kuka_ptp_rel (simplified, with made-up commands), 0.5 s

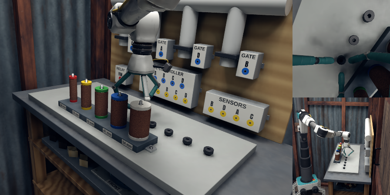R joints 56 77 -79 114 73 -73 -114, 450 -439 891, 0 0 -100, -89 46 0, 38, tips 0 -25 168, 22 13 167, -22 13 167. Torso joints 469. Base. Camera -221 -640 1196, 91 24 -32, 28 -96 7

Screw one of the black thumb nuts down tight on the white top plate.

PTP_REL {A1 -1.73, A2 -1.16, A3 -0.86, A4 -1.60, A5 -1.60, A6 2.15, A7 0.11}
GRIP(38.2)
